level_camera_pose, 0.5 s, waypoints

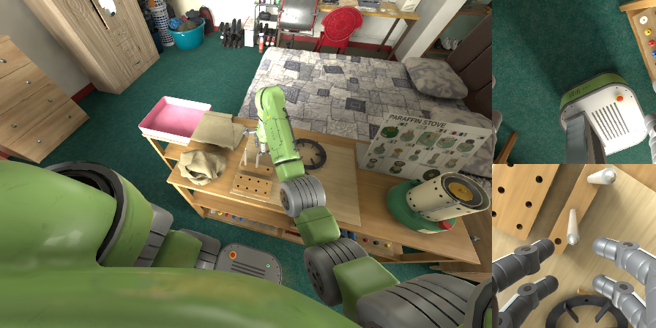R 76 586 450, 0 100 0, -25 0 97, 31, tips 19 -23 147, 18 24 147, -18 24 146, -18 -23 147. L -495 733 117, 0 100 0, 70 0 71, 126, tips 18 74 147, 18 -74 147, -18 -74 147, -18 74 147. Base. Camera 782, 0 85 53, 100 0 0
R519646362500600500475500597031t500500500i500500500m500500500r500500500 L376683279500600500570500571126t500500500i500500500m500500500r500500500 B500500500

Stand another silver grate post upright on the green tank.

R519652362500600500475500597013t500510500i500491500m500490500r500511500 L377683279
